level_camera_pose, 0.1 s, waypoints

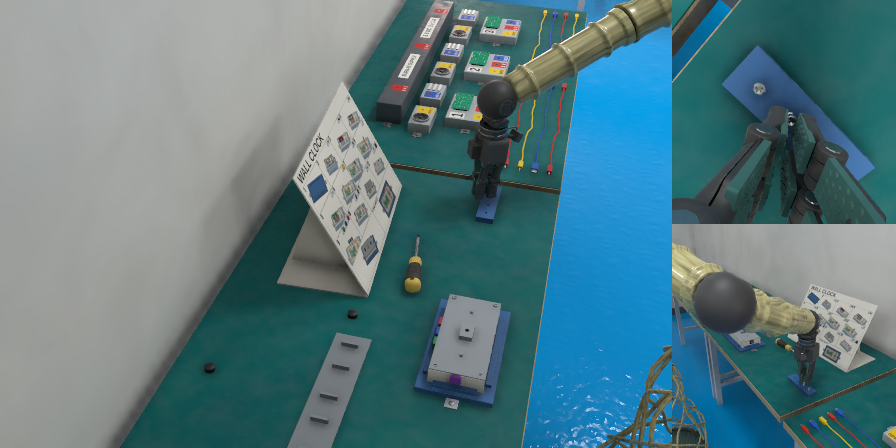R 349 1064 1630, -1 100 0, 21 0 -98, 8. Base. Camera 1105, 0 58 81, 100 0 0
R587766658499600500521500402008 B500500500

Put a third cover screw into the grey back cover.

R586756653499600500532500405000
